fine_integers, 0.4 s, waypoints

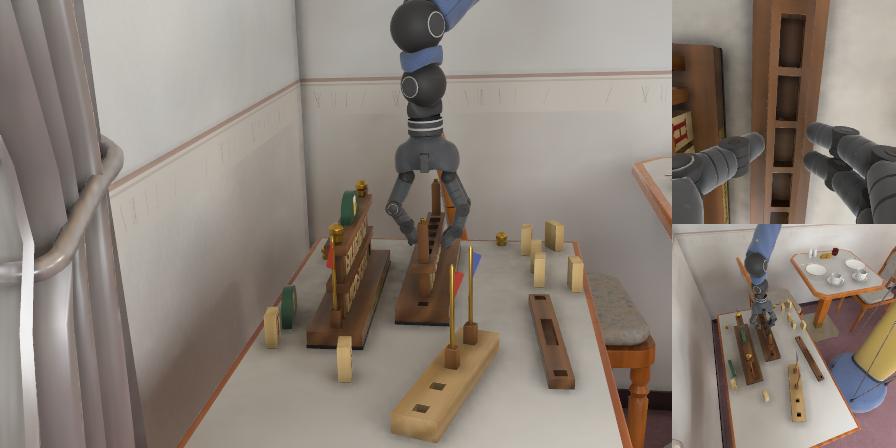R 666 -495 94, -3 1 -100, -95 31 3, 38, tips 0 -30 176, 15 30 178, -15 30 178. Base. Camera 978 855 541, -10 -95 -29, -99 12 -5
66639,-49533,9354,18337,-25282,-380,3778,0,-3000,17649,1517,3020,17804,-1517,3036,17843,0,0,0

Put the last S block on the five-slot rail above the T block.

65244,-49012,11918,18306,-25264,-334,3813,0,-3077,17646,1517,3023,17801,-1517,3021,17840,-89,2,2
